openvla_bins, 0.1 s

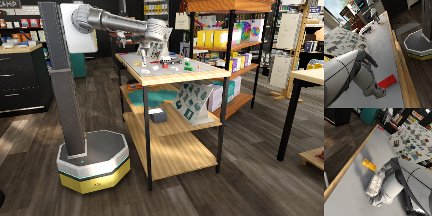R -141 -357 1606, 2 92 38, -14 -37 92, 51, tips 11 5 134, 16 97 136, 7 47 80, -11 44 71. L -428 -653 2200, 2 92 38, -66 -27 70, 50, tips 11 -6 134, 16 -96 135, 7 -47 80, -11 -43 71. Base. Camera 1167, -2 -92 -38

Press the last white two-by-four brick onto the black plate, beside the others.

128 130 129 128 128 128 121 128 130 128 128 126 128 128 128 128 128 128 128 128 128 128 128 128 128 122 128 128 128 128 128 128 128 128 128 128 128 128 128 128 128
